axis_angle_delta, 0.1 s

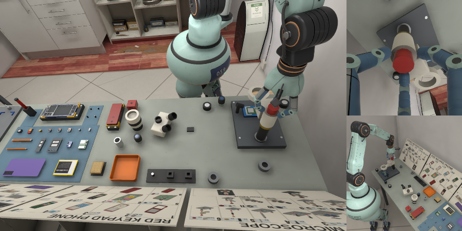R 433 -198 1021, 0 0 -100, -97 25 0, 44, tips 0 -30 146, 26 15 146, -26 15 147. Base. Camera 549 -637 1514, -52 34 -79, 67 73 -13

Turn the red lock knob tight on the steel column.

position: 0.0 0.0 0.0; rotation: 0.00 0.00 1.00 11.9; gripper: 4.4; thumb: 0.0 0.0 0.0; index: 0.1 0.0 0.0; middle: -0.1 0.0 0.0
base: 0.0 0.0 0.0
